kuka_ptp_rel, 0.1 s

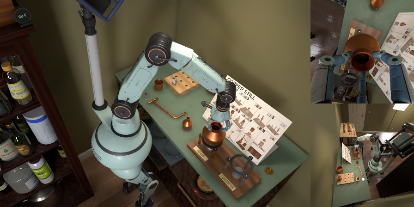R joints 46 16 108 5 54 -39, 318 -318 1078, 0 2 -100, 99 -16 -1, 50, tips 0 -33 146, 28 17 146, -28 17 146. Torso joints 318. Base. Camera -386 -792 2157, 38 54 -75, 82 -57 0

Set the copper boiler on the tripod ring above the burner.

PTP_REL {A1 0.00, A2 0.09, A3 0.08, A4 0.01, A5 -0.16, A6 -0.02}
GRIP(34.7)
